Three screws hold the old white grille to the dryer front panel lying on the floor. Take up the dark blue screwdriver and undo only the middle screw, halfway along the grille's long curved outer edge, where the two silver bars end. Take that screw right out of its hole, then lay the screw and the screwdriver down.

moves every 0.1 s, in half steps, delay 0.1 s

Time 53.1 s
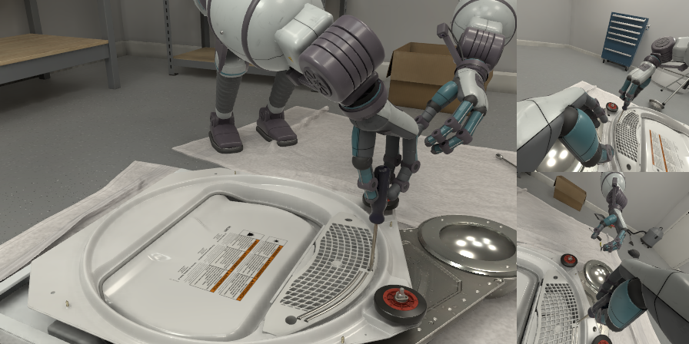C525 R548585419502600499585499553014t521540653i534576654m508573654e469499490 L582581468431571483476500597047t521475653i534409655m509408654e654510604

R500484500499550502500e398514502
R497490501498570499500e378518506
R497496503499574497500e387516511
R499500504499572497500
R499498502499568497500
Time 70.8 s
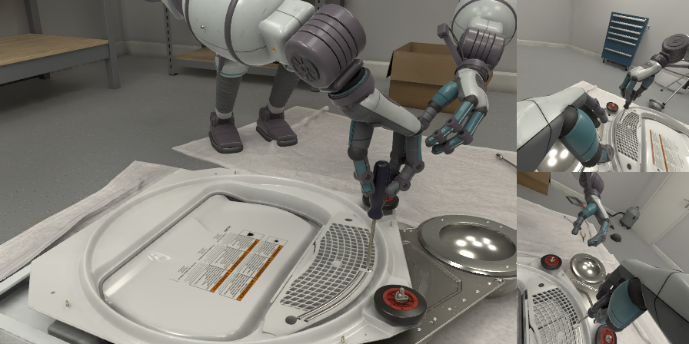C525 R547583419499600498598501518014t521540653i533576654m508573654e452502490 L582581468431571483476500597047t521475653i534409655m509408654e654510605

R499500504499570496500
R499498504499566496500 L500500500
R501498503499562497500e456506513
R501498503499560497500
R501500503499560497500
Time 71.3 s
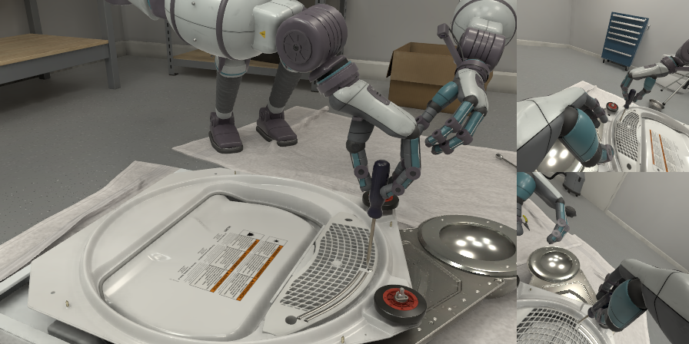C525 R547582419500600499591500458014t521540653i533576654m508573654e434504493 L582581468431571483476500597047t521475653i534409655m509408654e654510605

R500500500498560499500
R501500503498560499500
R502498501498566499500
R500498500500578500500e527540520
R500498500499586502500
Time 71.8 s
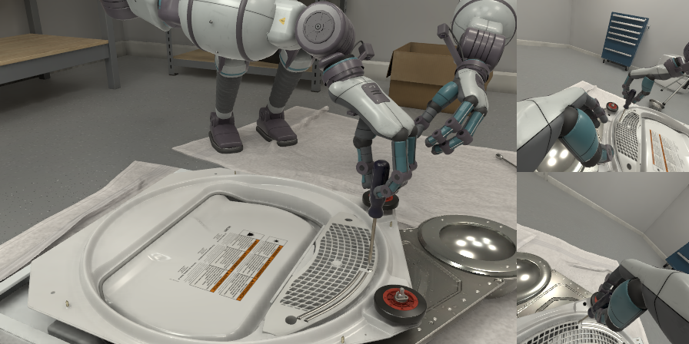C525 R547582419501600499553499415014t521540653i533576654m508573654e432511498 L582581468431571483476500597047t521475653i534409655m509408654e654510605

R502498501497596501500e570542517
R502500501497606501500
R502500501499610502500e615530515
R501500503499612502500
R500500500499612502500e640506510
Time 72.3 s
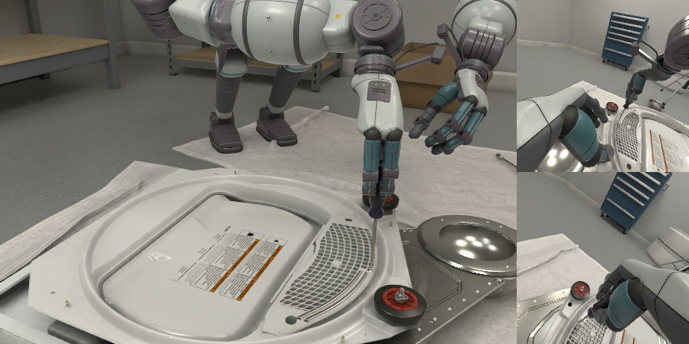C525 R547583419502600499465500406014t521540653i533576654m508573654e451521502 L582581468431571483476500597047t521475653i534409655m509408654e654510605

R501502503501612503500 L500500500
R500500500501610503500
R501500503501608503500e648452505
R501498503501592503500
R501498504503572503500e594430491
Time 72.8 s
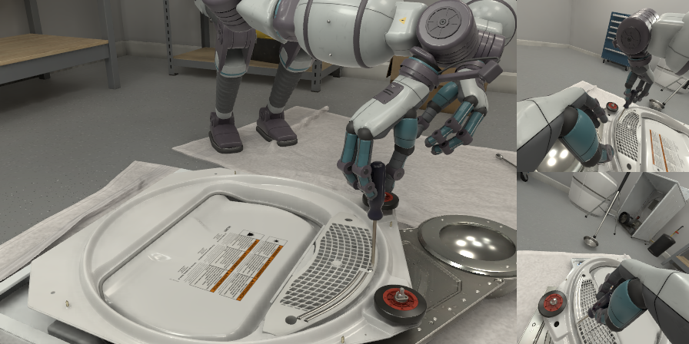C525 R546583419503600499402502478014t521540653i533576654m508573654e487518505 L582581468431571483476500597047t521475653i534409655m509408654e654510605

R499500504501544503500
R499496502
hold
hold
R500500500
hold
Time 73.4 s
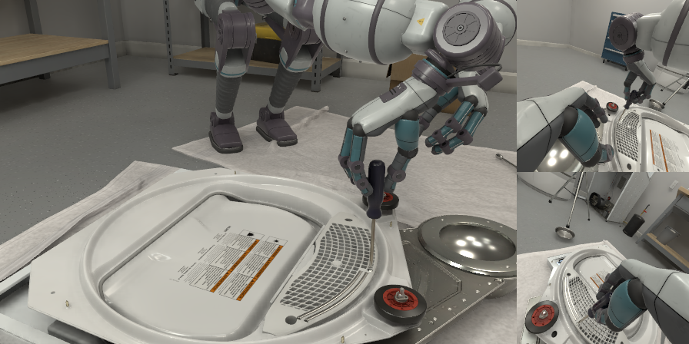C525 R546583420501600499400501504014t521540653i533576654m508573654e500509504 L582581468431571483476500597047t521475653i534409655m509408654e654510605

hold
R500500500
R500504500e503492492
R502506501e501488492
R500504500e501492492
R499506502e500496494
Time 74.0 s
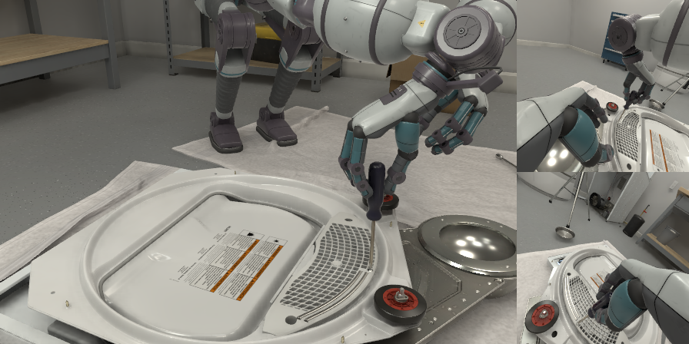C525 R547584420501600499400501504014t521540653i533576654m508573654e500507503 L582581468431571483476500597047t521475653i534409655m509408654e653510605

R500508500e499494496
R500506500e502496494
R500500500e500502500
hold
hold
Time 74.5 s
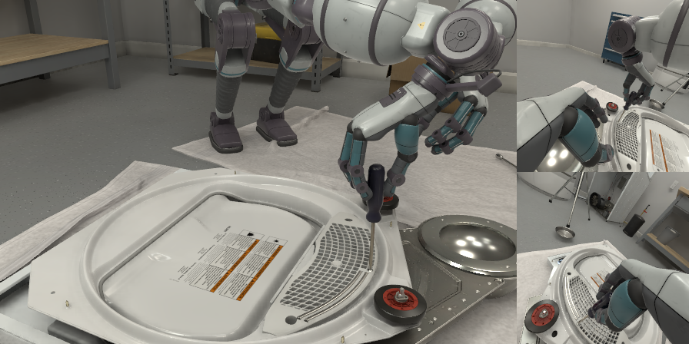C525 R546585420501600499400501504014t521540653i533576654m508573654e500506502 L582581468431571483476500597047t521475653i534409655m509408654e653510605

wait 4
R500506500
R500510500
R503510499
R503508497
R504508495
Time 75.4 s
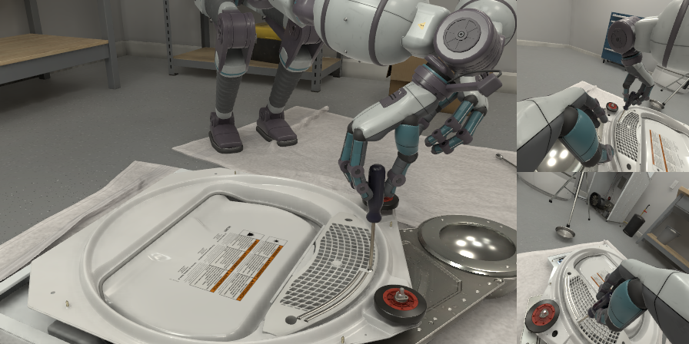C525 R547585420501600499400501504014t521540653i533576654m508573654e501506503 L582581468431571483476500597047t521475653i534409655m509408654e653510605

R504510495500496500500
R503510497500474500500
R501510498500448500500
R497510501501432498500
R499510502501426498500
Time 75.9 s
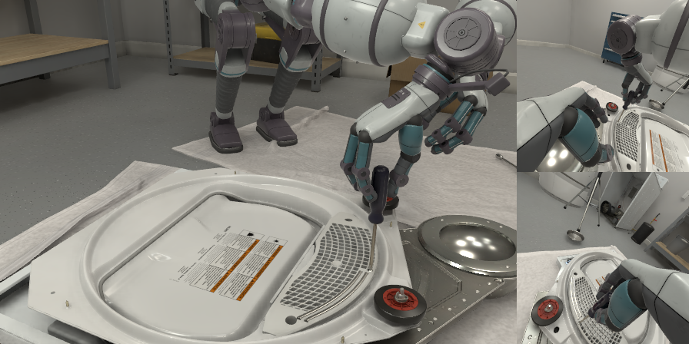C525 R547585419500600499401500486014t521540653i533576654m508573654e496509503 L582581468431571483476500597047t521475653i534409655m509408654e653510605

R499510502499424497500
R499512502499424497500
R499512504501424498500
R499512504501422498500
R497510503501422498500
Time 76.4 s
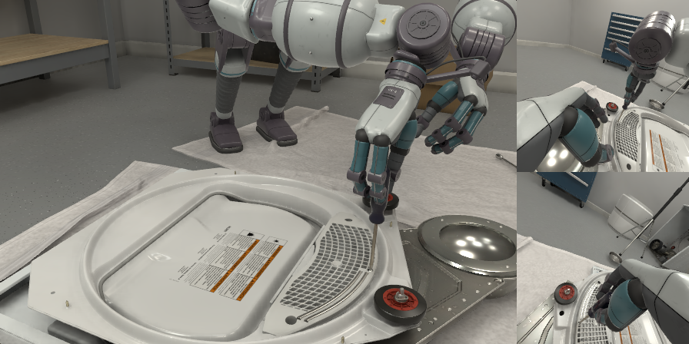C525 R548585419500600499432499427014t521540653i533576654m508573654e470518501 L582581468431571483476500597047t521475653i534409655m509408654e653510605

R497510503501424498500
R499512502501424498500
R499512504501422498500
R497512503501422498500
R497512503503424497500
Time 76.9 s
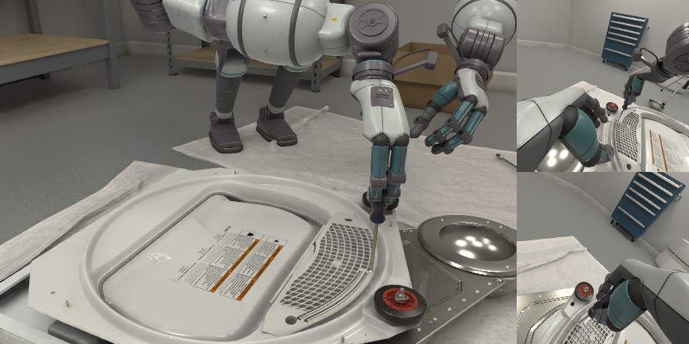C525 R548584419499600498495498400014t521540653i533576654m508573654e447517500 L582581468431571483476500597047t521475653i534409655m509408654e653510605

R497512501503424497500
R496512501501424498500
R495512503501424498500
R495512503503424499500
R496512501503424499500
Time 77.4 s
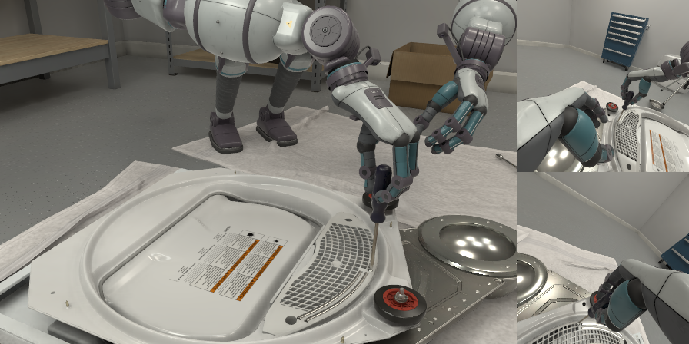C525 R548584419500600498560498420014t521540653i533576654m508573654e434510497 L582581468431571483476500597047t521475653i534409655m509408654e653510605

R496512499504424499500
R496512499504426499500
R496512499502422501500
R496512501500420500500
R497512501502422501500
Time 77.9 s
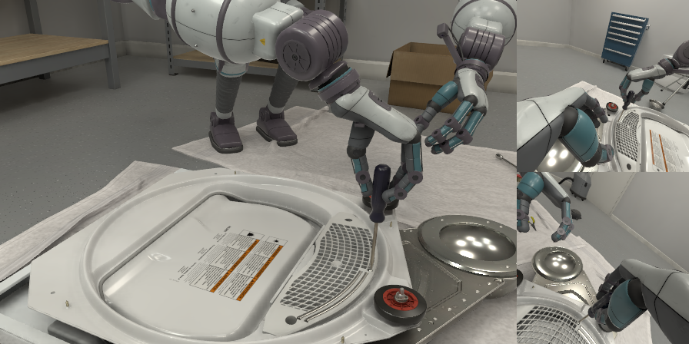C525 R548584419501600498597499476014t521540653i533576654m508573654e437503492 L582581468431571483476500597047t521475653i534409655m509408654e653510605

R498512499502424501500
R500514500501422503500
R497512501501424503500
R499512502501448503500
R497512501501478504500
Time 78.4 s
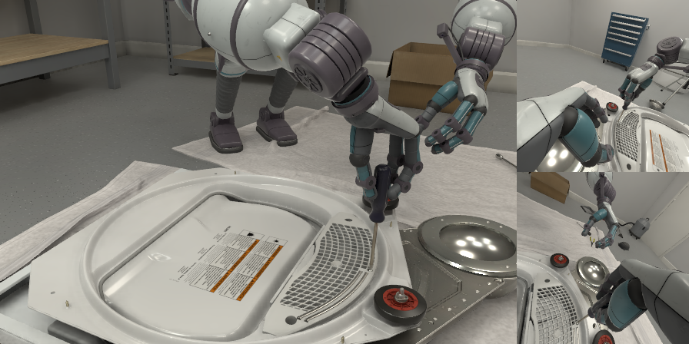C525 R548584419503600499589498545014t521540653i533576654m508573654e462501490 L582581468431571483476500597047t521475653i534409655m509408654e653510605

hold
L500502500
hold
R496502501 L500502500
R496492501500502500500
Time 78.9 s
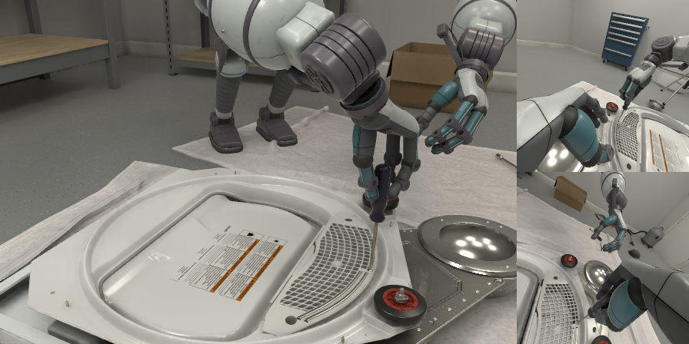C525 R548584419502600499585499553014t521540653i533576654m508573654e469499490 L582581468431571483476500597047t521475653i534409655m509408654e653510605

R498488499500526500500
R500486500500556500500e396516503
R497492501500570500500 L498498499
R497496503498572499500
R499498502499572497500
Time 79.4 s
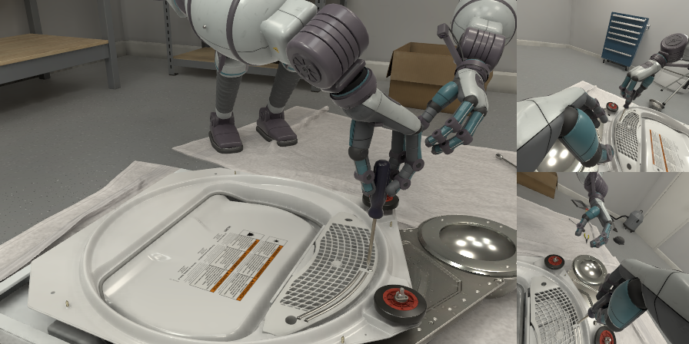C525 R547582419500600499597500523014t521540653i533576654m508573654e451502490 L582581468431571483476500597047t521475653i534409655m509408654e653510605

R499498502499570497500 L502500501
R499498502499564497500
R499498502499560497500
R499500502499558497500
R501500503499560497500 L498500499
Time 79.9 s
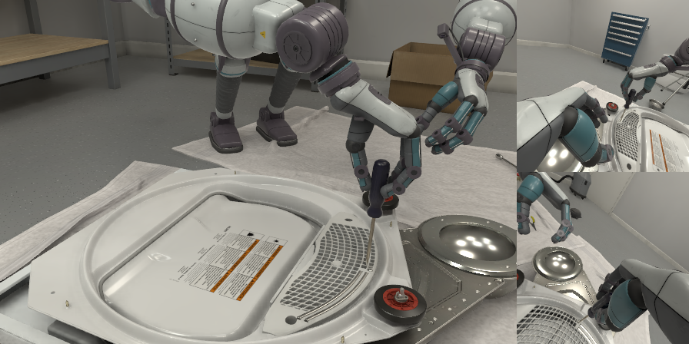C525 R547582419499600499593500463014t521540653i533576654m508573654e434503493 L582581468431571483476500597047t521475653i534409655m509408654e653510605

R499500502498560499500
R502498501498562499500
R502498501498566499500
R500498500498576499500
R500500500497586501500
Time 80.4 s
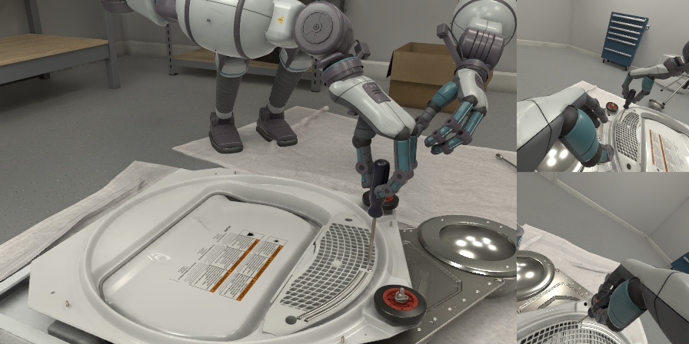C525 R547582420500600499559499419014t521540653i533576654m508573654e432509497 L582581468431571483476500597047t521475653i534409655m509408654e653510605

R502498501497596501500e572544518
R500498500499606502500
R500498500499612502500e614528512 L502500501
R501500503499612502500
R500500500499612504500e640506510
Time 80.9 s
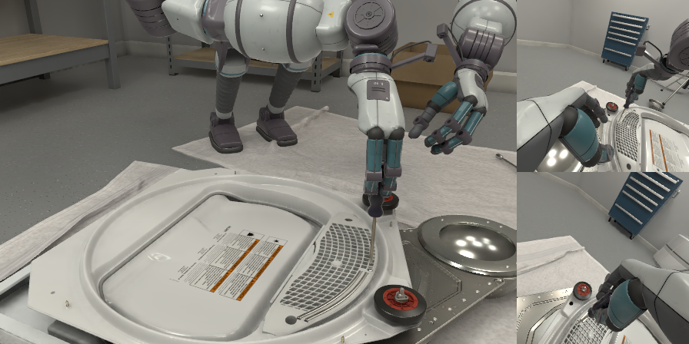C525 R547582420501600500474500403014t521540653i533576654m508573654e451520502 L582581468431571483476500597047t521475653i534409655m509408654e653510605

R499502502501612504500
R502500501501610503500 L500500500
R501500503501608503500e647454507
R499500504501592503500
R499498504501572504500
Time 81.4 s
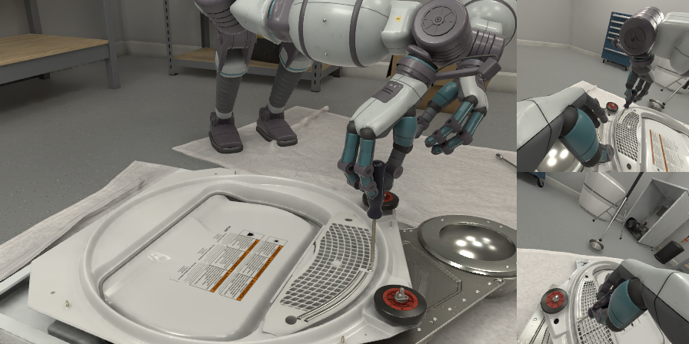C525 R546583419502600500405502470014t521540653i533576654m508573654e487517505 L582581468431571483476500597047t521475653i534409655m509408654e653510605

R501498504501544503500e561450493
R503498503 L498500499
hold
R500500500
hold
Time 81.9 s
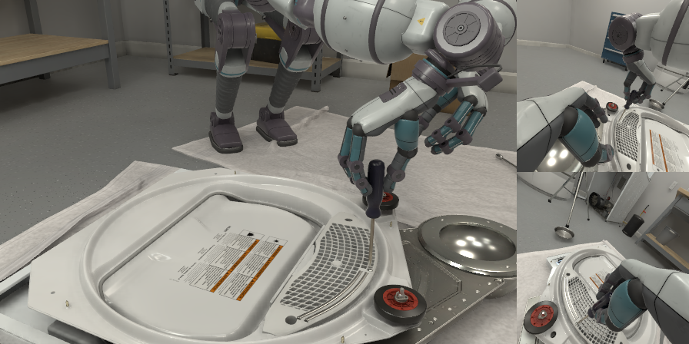C525 R546583420501600500400501505014t521540653i533576654m508573654e500508504 L582581468431571483476500597047t521475653i534409655m509408654e653510605

R500498500
hold
R503500499
R503504497
Re506490496
R500504500
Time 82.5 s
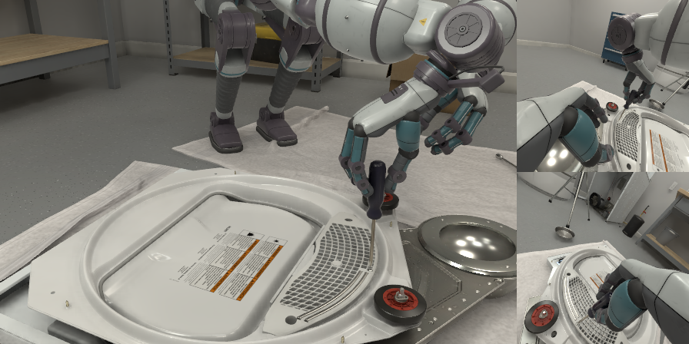C525 R547583420501600500400501504014t521540653i533576654m508573654e501507504 L582581468431571483476500597047t521475653i534409655m509408654e653510605

R500506500e497492495
R500508500e500492494
R500506500e499494496
R500506500e501494496
R500500500e502502501
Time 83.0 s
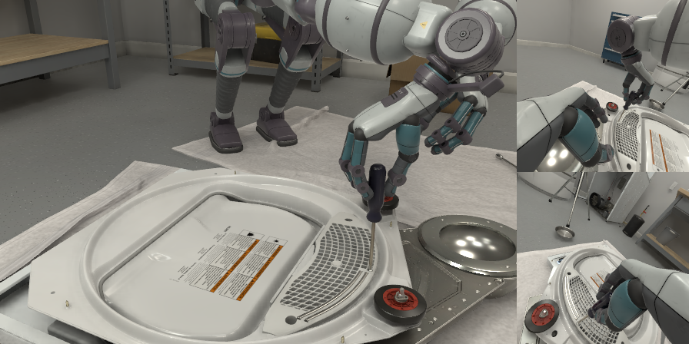C525 R547585420501600500400501504014t521540653i533576654m508573654e502505503 L582581468431571483476500597047t521475653i534409655m509408654e653510605

hold
R500500500
hold
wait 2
R500502500
R501508498
